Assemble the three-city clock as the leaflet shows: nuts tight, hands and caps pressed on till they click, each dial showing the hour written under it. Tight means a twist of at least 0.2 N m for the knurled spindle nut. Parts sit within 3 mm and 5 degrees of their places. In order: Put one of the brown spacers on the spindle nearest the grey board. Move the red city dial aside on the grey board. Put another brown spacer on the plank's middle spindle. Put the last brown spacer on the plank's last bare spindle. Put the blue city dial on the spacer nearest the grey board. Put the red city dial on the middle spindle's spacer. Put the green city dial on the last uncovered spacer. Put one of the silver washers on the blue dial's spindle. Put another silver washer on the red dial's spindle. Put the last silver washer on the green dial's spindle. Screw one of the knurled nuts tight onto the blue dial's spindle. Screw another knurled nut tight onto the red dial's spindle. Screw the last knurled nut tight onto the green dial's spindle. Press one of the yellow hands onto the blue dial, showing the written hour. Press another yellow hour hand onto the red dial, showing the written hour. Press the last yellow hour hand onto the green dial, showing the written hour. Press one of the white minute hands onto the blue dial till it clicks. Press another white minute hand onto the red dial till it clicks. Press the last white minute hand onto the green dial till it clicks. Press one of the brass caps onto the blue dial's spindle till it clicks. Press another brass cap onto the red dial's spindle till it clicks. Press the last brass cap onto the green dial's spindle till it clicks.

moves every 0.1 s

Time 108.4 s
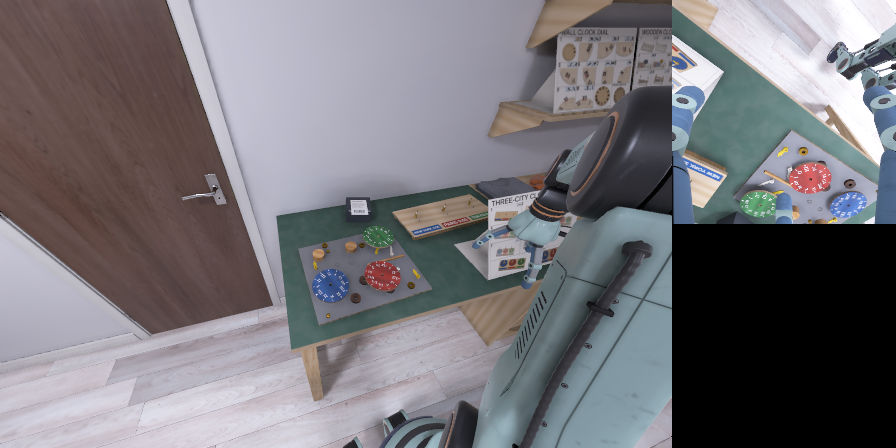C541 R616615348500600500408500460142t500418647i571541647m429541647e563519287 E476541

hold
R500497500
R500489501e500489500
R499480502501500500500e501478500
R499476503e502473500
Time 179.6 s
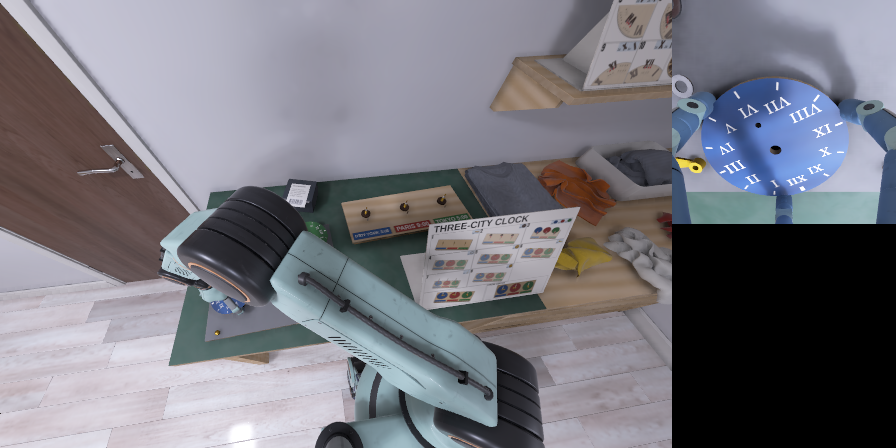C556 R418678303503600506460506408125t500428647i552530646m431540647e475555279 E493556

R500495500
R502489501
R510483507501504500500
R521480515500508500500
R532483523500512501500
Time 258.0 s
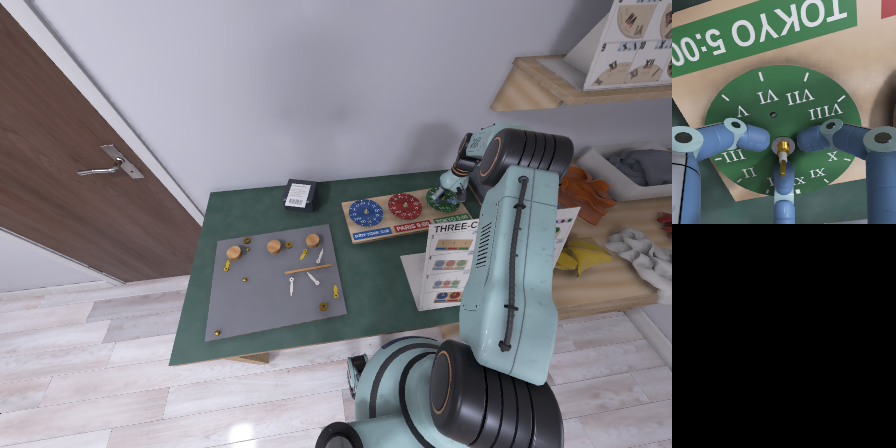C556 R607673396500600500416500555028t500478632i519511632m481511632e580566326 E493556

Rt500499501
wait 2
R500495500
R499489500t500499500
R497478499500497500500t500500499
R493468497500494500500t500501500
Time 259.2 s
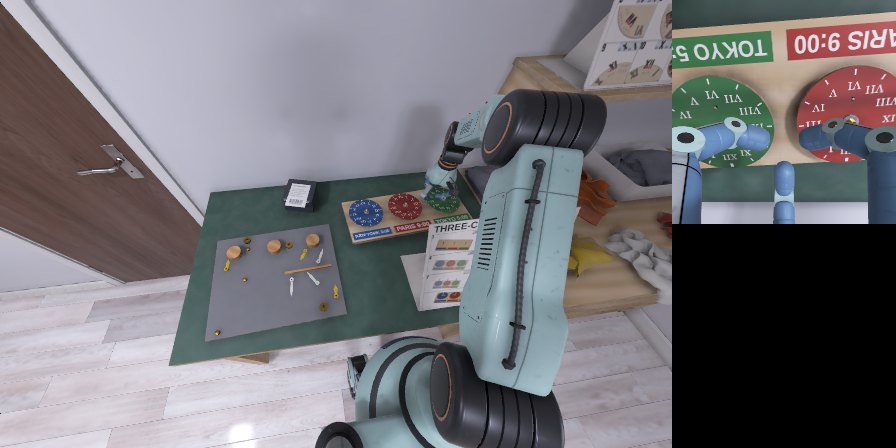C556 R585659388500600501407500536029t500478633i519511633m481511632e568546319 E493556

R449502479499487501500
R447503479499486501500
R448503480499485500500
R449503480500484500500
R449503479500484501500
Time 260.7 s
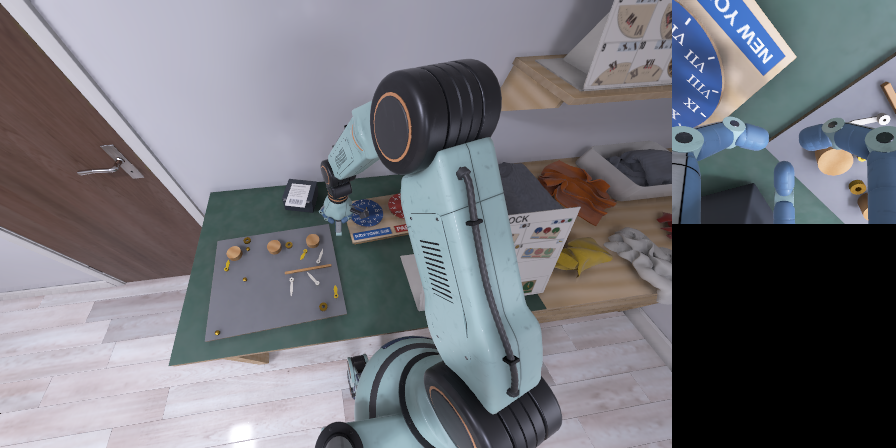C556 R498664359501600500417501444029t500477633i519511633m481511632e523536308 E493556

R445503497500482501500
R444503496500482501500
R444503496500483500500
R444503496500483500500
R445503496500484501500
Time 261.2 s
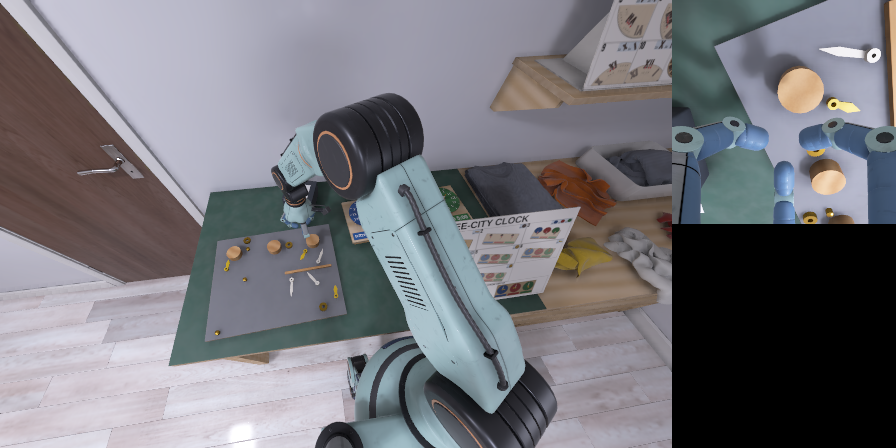C556 R467666357501600500440501420029t500477633i519511633m481511632e507544306 E493556

R445502497500485501500
R445502497500485501500
R444503496500485501500
R444504496500486501500
R444504496500487501500
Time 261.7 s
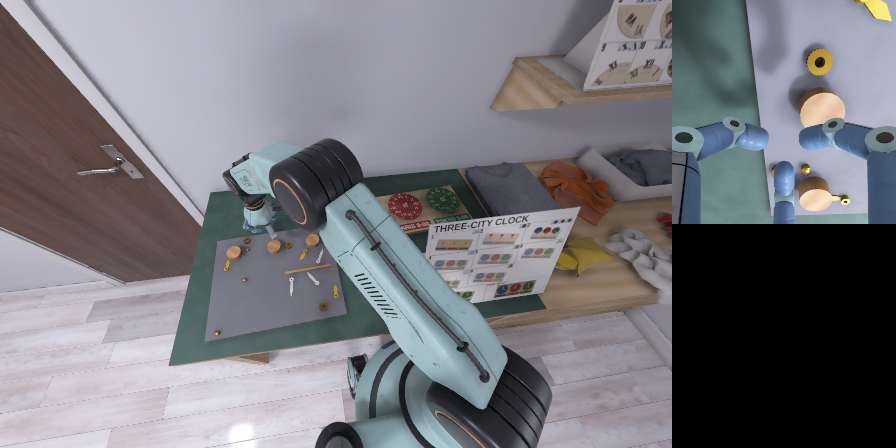C556 R437667355501600500465500406029t500477633i519511633m481511632e491560305 E493556

R449504497500488501500
R457506497500489501500
R472509498500490501500
R488511500501492501500
R497507500501495501500
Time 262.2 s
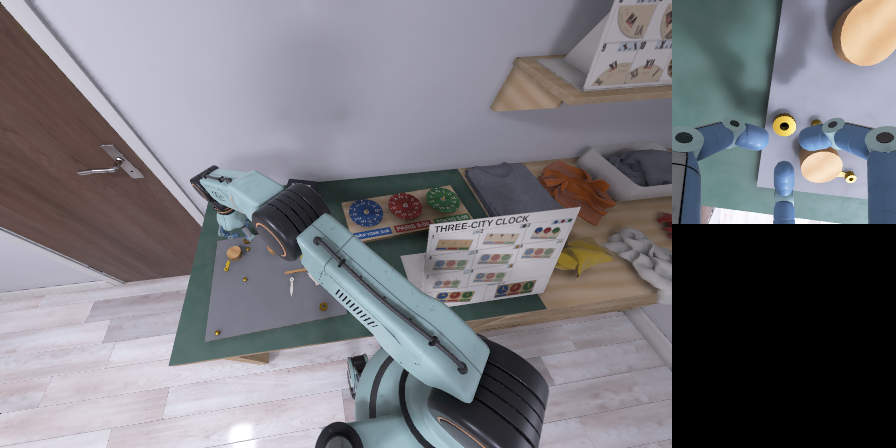C556 R418671354501600500484500401029t500477633i519511633m481511632e481578303 E493556

R499503500
hold
R500500500500500500500
hold
hold
R500503500
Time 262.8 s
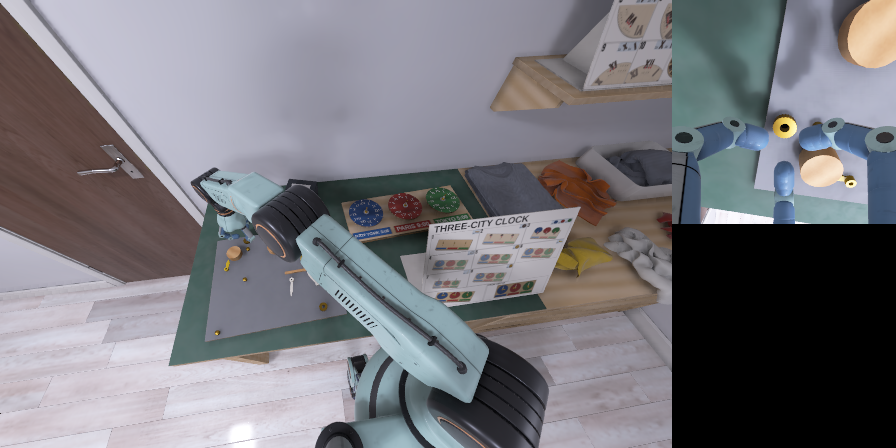C556 R417672354500600500486500401029t500477633i519511633m481511632e481578303 E493556

R500507500
R500514500
R500519500
R500518500
R500512500
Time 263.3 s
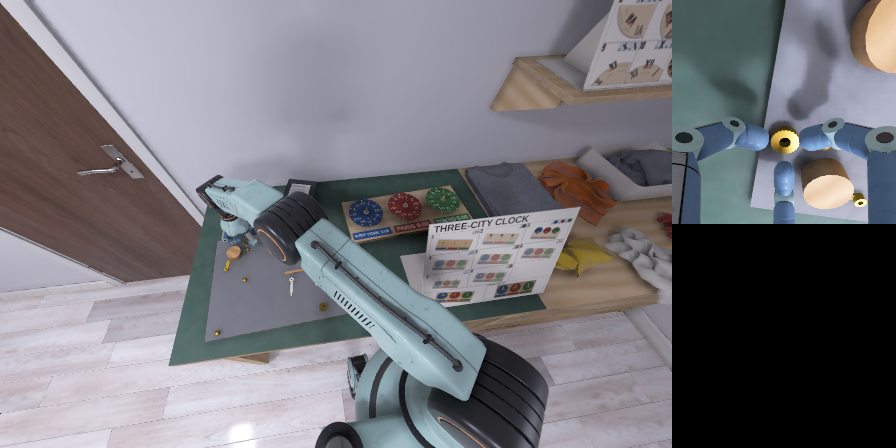C556 R417679354500600500486500401029t500477633i519511633m481511632e480583303 E493556

R500506500
hold
hold
Rt500504500i497498500m503498501
Rt500505500i496497500m504498501
Rt500505500i495497500m504498500
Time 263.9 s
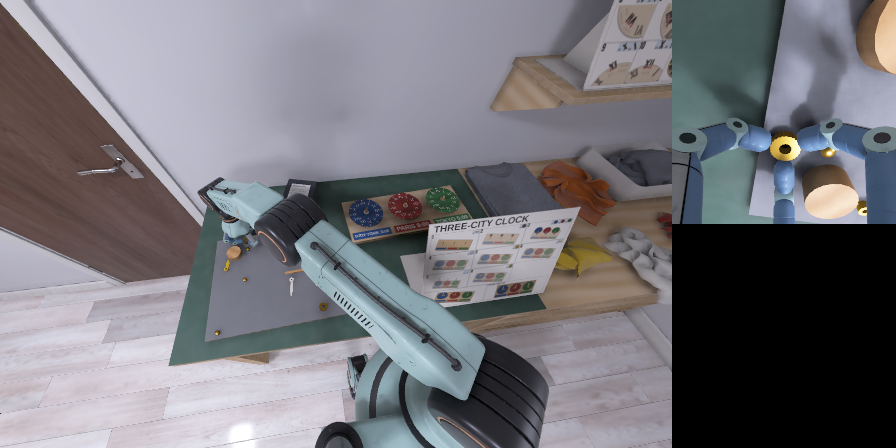C556 R417681354500600500486500401024t500480633i517510633m483510633e480584303 E493556

Rt500504500i495497500m505497500
Rt500504500i499500500m500500499
Rt500499499i498499498m502499498
Rt500501498i495497496m505497496
Rm504497498
R500501500i496498498
Rm504499498
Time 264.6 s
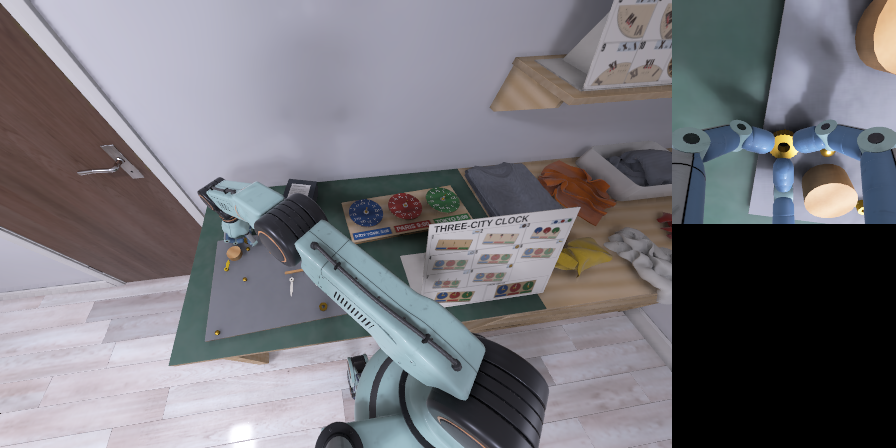C556 R417680354500600500486500401019t500482632i515508632m484508632e480584303 E493556

Ri497499499m503499499
hold
Ri496498498m504498498
hold
R500496500
R501490500
R510483503i497499499m503499499
R523480506t500501499
R537481509
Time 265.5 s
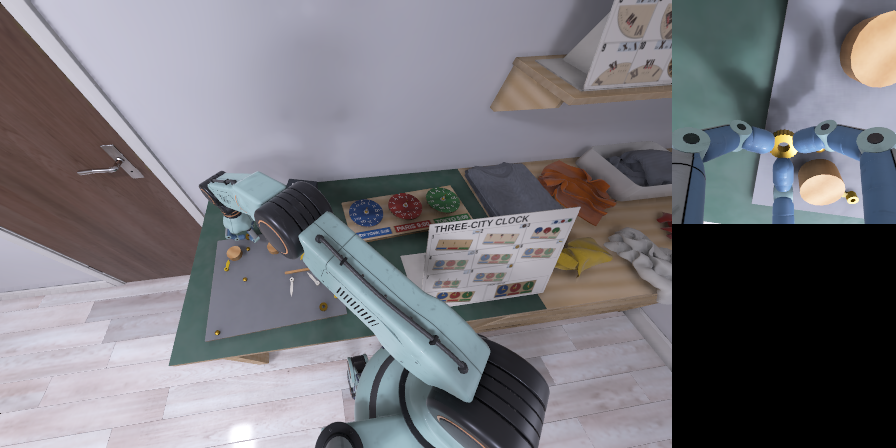C556 R422674355500600500486500401019t500482632i515508633m484508633e483575304 E493556

R548485512
R553489513m504499498
R554490513i497498498
R554491514
R553491514t500502499
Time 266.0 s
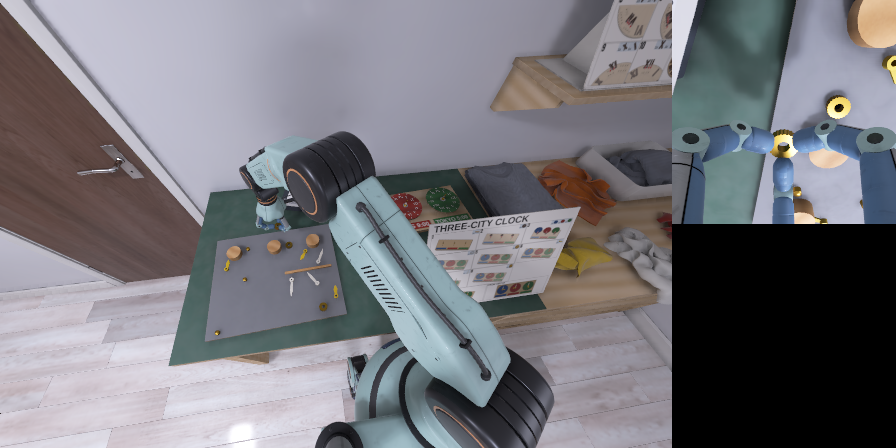C556 R450668362500600500486500401019t500482632i515508633m484508633e498555308 E493556

R554491514
R554491513
R554491513
R554491514
R554491514m504499497
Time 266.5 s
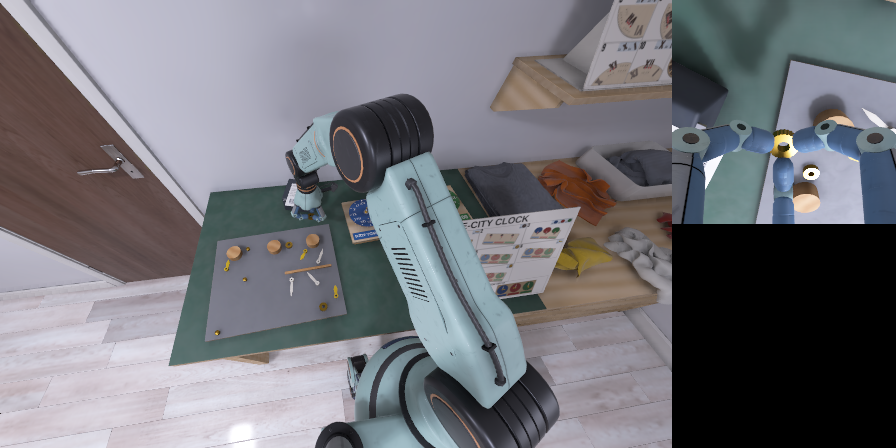C556 R480663369500600500486500401019t500482632i515508633m484508633e515545311 E493556

R553491513
R553491513
R553491514t500501499i497499498m503499498
R552492514t500501500
R553491513
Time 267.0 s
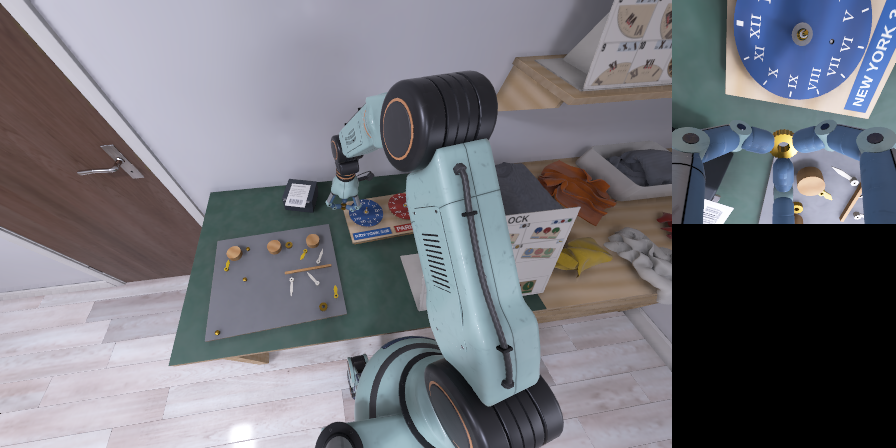C556 R510658377500600500486500401019t500482632i515508633m484508632e530539313 E493556

R549493512
R543496511
R527503507
R511509503
R503508501
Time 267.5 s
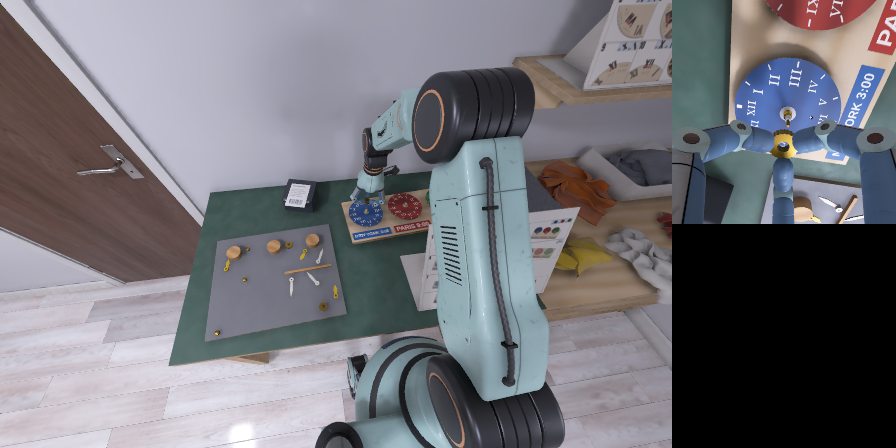C556 R528658382500600500486500401019t500482632i515508633m484508632e539539315 E493556

Rt500501499
hold
hold
R500504498
R501509497
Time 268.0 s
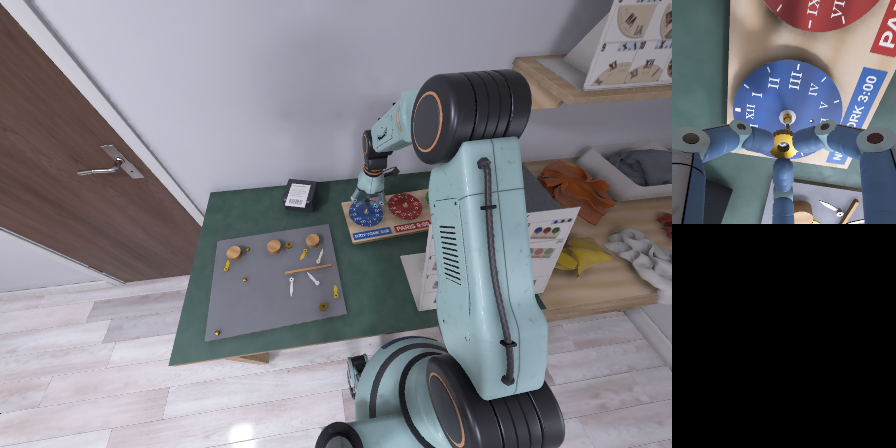C556 R528659381500600500486500401019t500482632i515508633m484508632e539540316 E493556

R501515497m503500499
R501519498
R500517499500501501500i497498498
R500512500
R500506500
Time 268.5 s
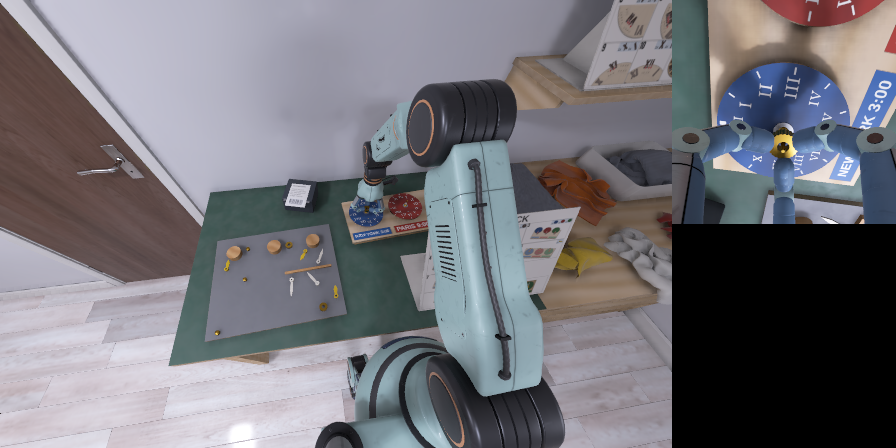C556 R529668380500600500485500401019t500482632i515508633m485509632e539544319 E493556

Rm503498499
hold
hold
R500501500
R500504500
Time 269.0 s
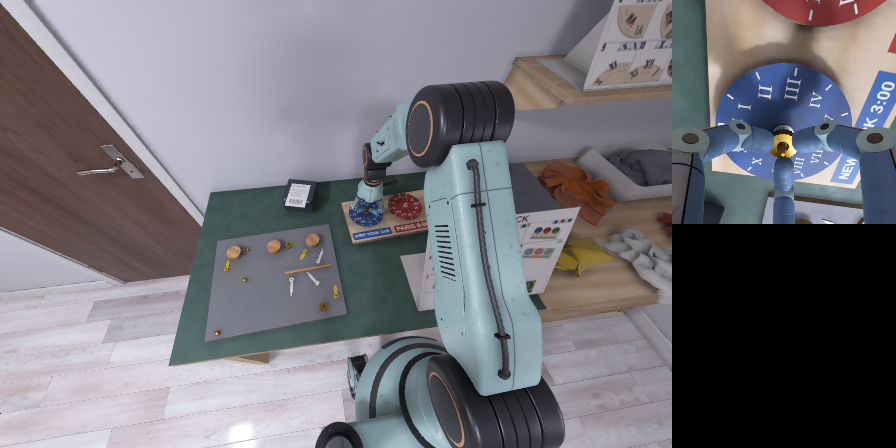C556 R529668380500600500485500401019t500482632i515508632m485509633e539544319 E493556

R500505500
R500505500
R500504500
R500500500t500502499m503498498
hold
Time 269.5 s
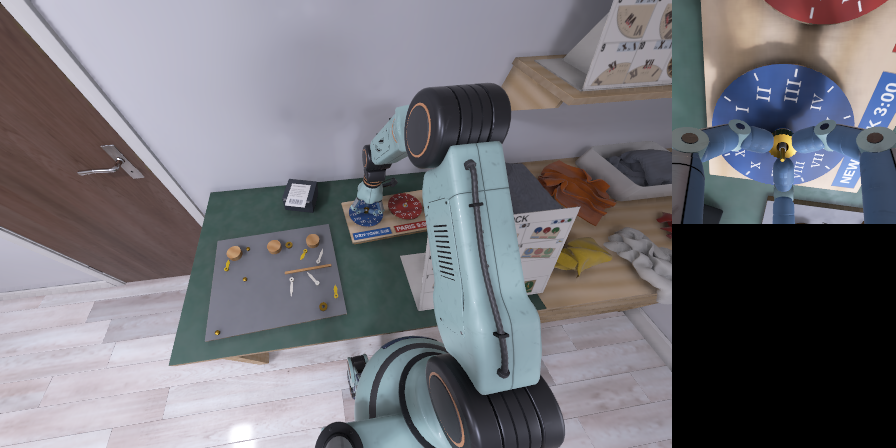C556 R529670380500600500485500401019t500481632i515507632m485508632e539545320 E493556

hold
hold
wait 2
R500500500500524500500i498499499m502498498
R500500500500549500500
R500500500500557500500
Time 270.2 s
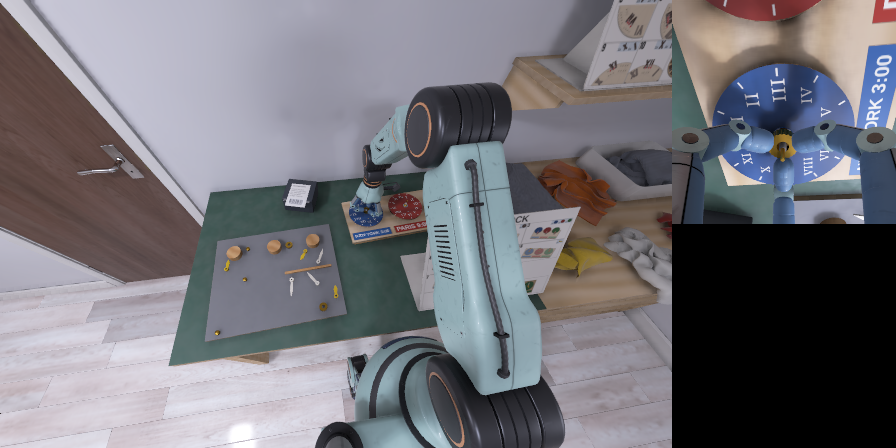C556 R529670380499600500451500413019t500482632i515508632m485509632e539545319 E493556

R500500500500557500500m503497498
R501500500500557500500
R501500500499558500500
R501500500499558500500t500502499
R501500500500559500500
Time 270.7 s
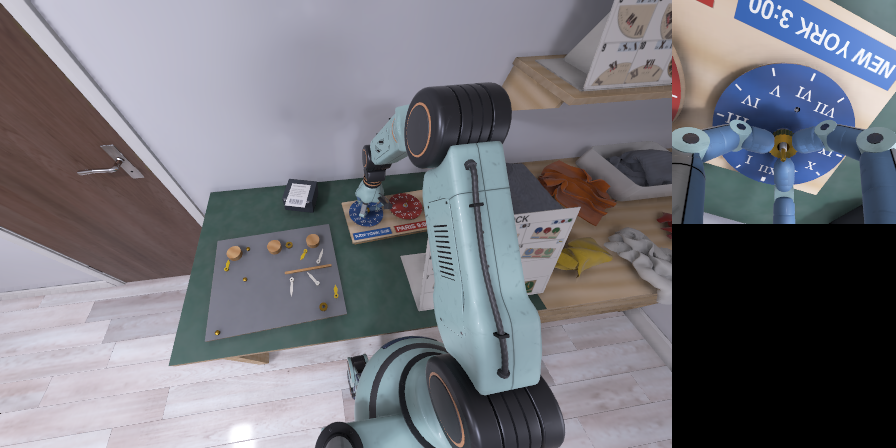C556 R529670380500600500400500503019t500482632i515508632m485509633e539545319 E493556

R501500500500558500500t500502499m503496497
R501500500499559500500
R501500500499558500500
R501500500500558500500
R501500500500558500500
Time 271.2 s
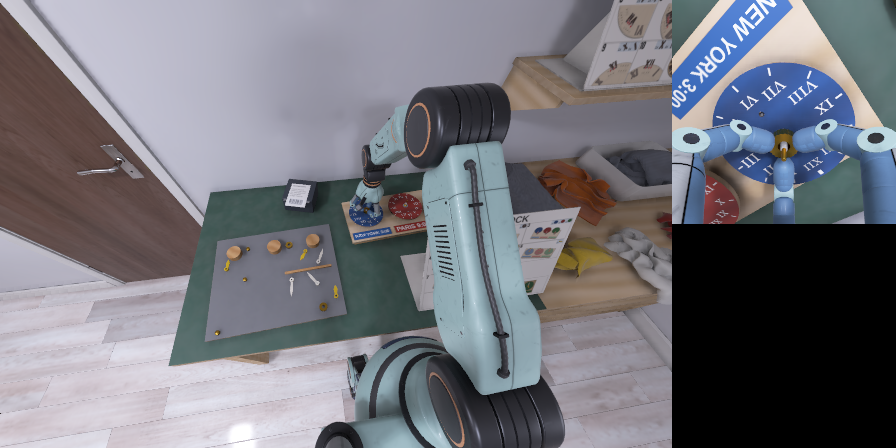C556 R529670380500600500458500591019t500482632i515508633m485509632e539545319 E493556

R501500499500558500500
R501500499500558500500
R500500500500559500500i496498498
R500501500499558500500
R501500500499558500500m503497498
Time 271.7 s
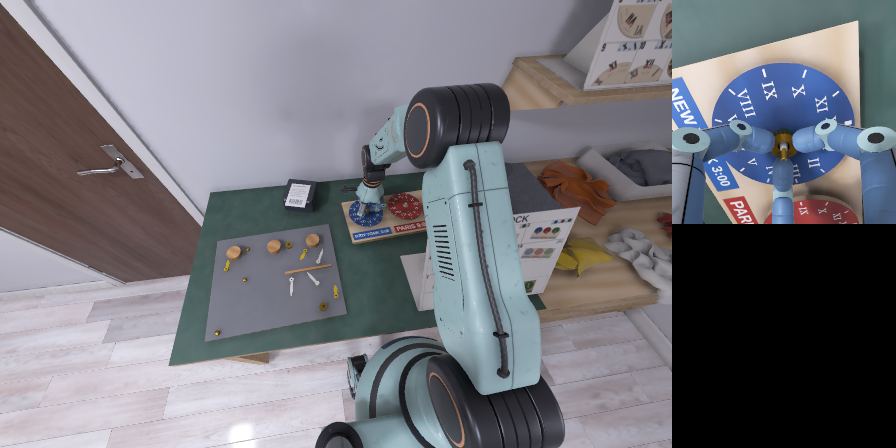C556 R528670380500600500562500579019t500482632i516508633m484508632e539545320 E493556

R501500499500559500500
R500501499500558500500
R500501499500558500500
R500500500500559499500
R500500500500558499500
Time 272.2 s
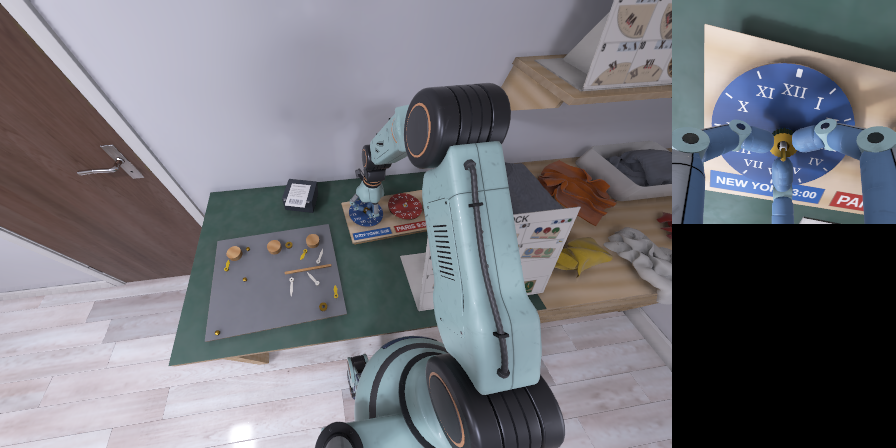C556 R529670380500600500598500479019t500482632i515508633m484507632e539545320 E493556

R500501500500557500500
R500501500500558500500
R500500500500555500500
R500500500500534500500
hold
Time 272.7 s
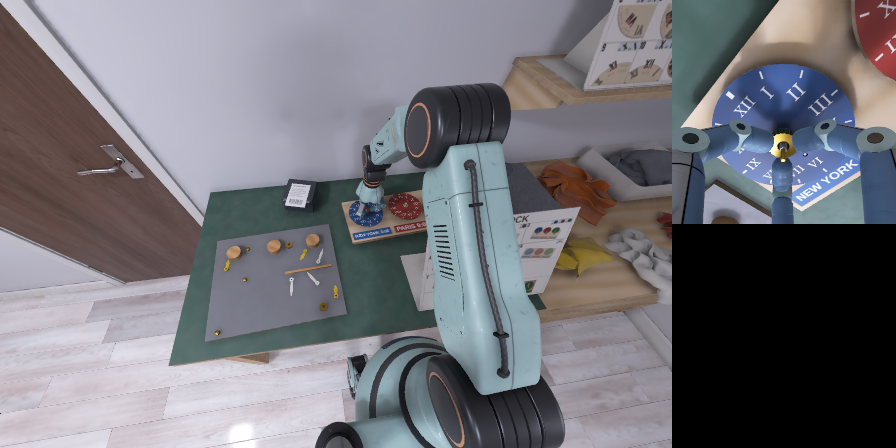C556 R529670380500600500540500409019t500482632i515508633m484507632e539545320 E493556

Ri497498499m503499499
Rt500502499i498499499
Rt500501499m502499499
Ri499500500m501500500
Rt500499500i501501500m499501500
R500501500500499500500t500497500i503502500m497502500
R500501500500495500500t500495500i505502500m496502500
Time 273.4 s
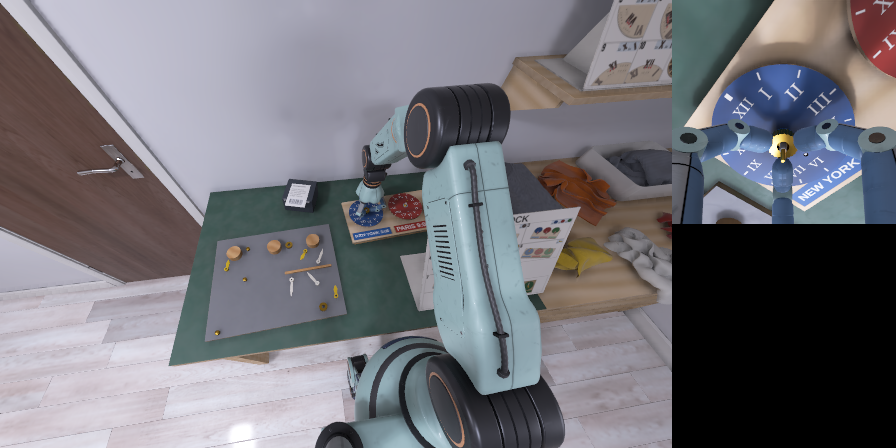C556 R529670380500600500541500409023t500480632i517509633m483508632e539545320 E493556

R500500500500475500500i504503500m497503500
R500500500500453500500m498502500
R500500500500443500500
R500500500500442500500
R500500500500442500500m500501500
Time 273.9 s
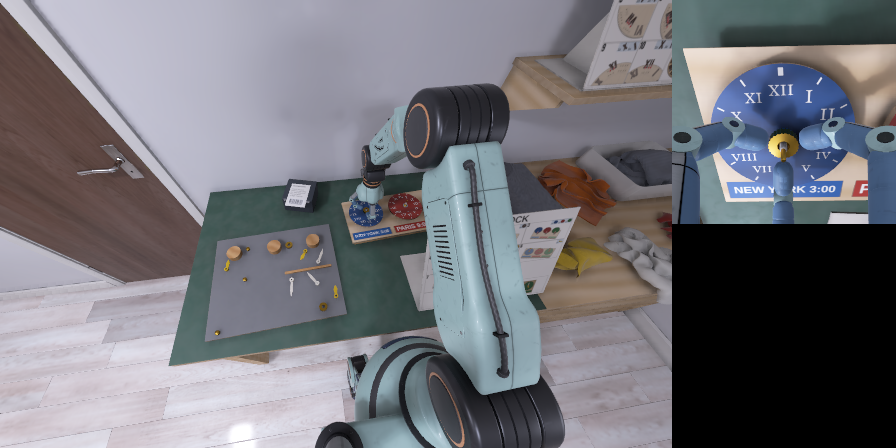C556 R529670380500600500597500477030t500477632i520511633m480511632e539545320 E493556

R500501500500441500500
R500501500500441501500
R500500500500442501500
R500500500500441500500
R500500500500441500500
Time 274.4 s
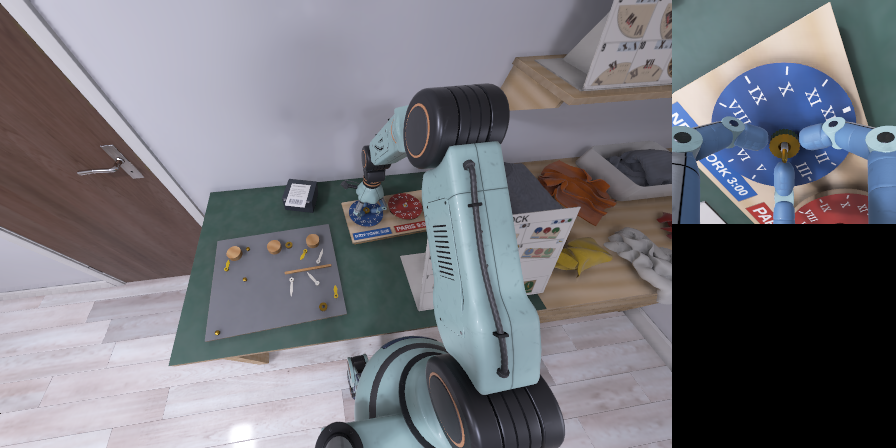C556 R528670380500600500563500578030t500477632i520511633m480512632e539545320 E493556

R500501500500442500500
R500501500500442500500
R500500500500441500500
R500500500500442500500
R500500500500442500500
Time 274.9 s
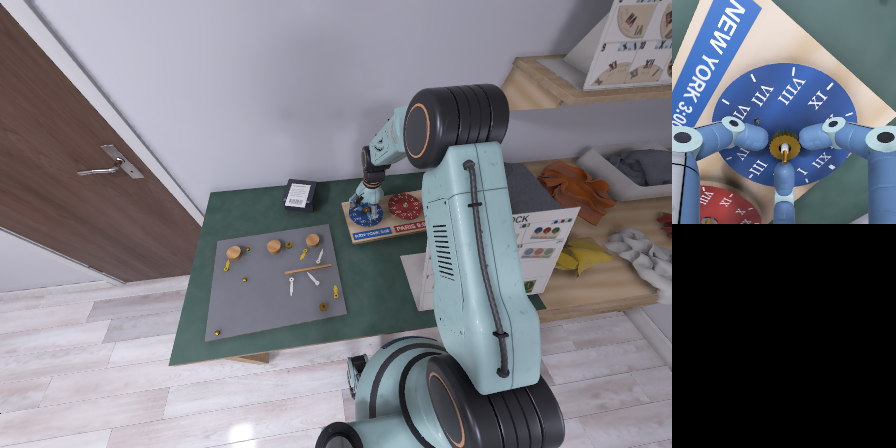C556 R529670380500600500458500591030t500477632i520511633m480512632e539545320 E493556

R500501500500442500500
R500501500500442500500
R500500500500442500500
R500500500500441500500
R500500500500442500500
